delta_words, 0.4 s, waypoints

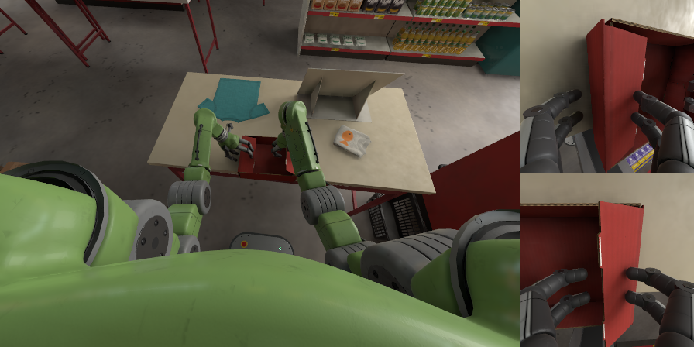R 124 691 423, 7 100 0, 100 -7 -7, 48, tips 18 -32 131, 18 32 130, -18 32 131, -18 -32 131. L -82 720 437, 49 87 -5, 86 -49 -10, 73, tips 19 45 146, 18 -45 146, -18 -45 147, -18 45 146. Base. Camera 768, 0 91 42, 100 0 0

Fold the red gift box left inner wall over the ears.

R right 1 tipaway 1 tipleft 17 close 1i500499501m500500500r500499500 L left 3 down 10 near 2 tipleft 2 close 15t501495500i500500500m500500500r500474497 B500500500
